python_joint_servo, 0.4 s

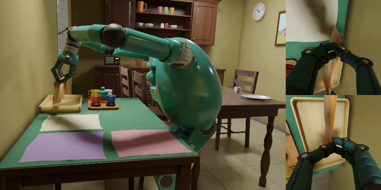R joints 111 42 -64 78 76 -91 53, 637 -63 965, 30 2 -95, 95 9 30, 0, tips 0 -5 142, 12 6 145, -12 6 145. L joints 117 53 -76 86 -96 85 65, 624 119 962, 30 3 -95, 95 8 30, 0, tips 0 12 144, 12 0 145, -12 1 144. Torso joints 404. Base. Camera 404 1293 1105, -15 -97 -17, -99 15 4
right.servo_j([1.940, 0.738, -1.113, 1.359, 1.329, -1.587, 0.933])
right.gripper.move(0.000)
right.move_thumb(0.000, -0.005, 0.142)
right.move_index(0.012, 0.006, 0.145)
right.move_middle(-0.012, 0.006, 0.145)
left.servo_j([2.034, 0.917, -1.333, 1.497, -1.673, 1.485, 1.130])
left.gripper.move(0.000)
left.move_thumb(0.000, 0.012, 0.144)
left.move_index(0.012, 0.000, 0.145)
left.move_middle(-0.012, 0.001, 0.144)
torso.move(0.404)
base.move(0.000, 0.000, 0.000)

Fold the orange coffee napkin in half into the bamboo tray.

right.servo_j([1.892, 0.839, -1.104, 1.378, 1.281, -1.506, 0.850])
right.move_thumb(0.000, 0.011, 0.133)
right.move_index(0.012, -0.009, 0.138)
right.move_middle(-0.012, -0.008, 0.138)
left.servo_j([2.061, 0.759, -1.354, 1.355, -1.758, 1.447, 1.156])
left.move_thumb(0.000, -0.008, 0.133)
left.move_index(0.012, 0.014, 0.137)
left.move_middle(-0.012, 0.015, 0.136)
torso.move(0.405)
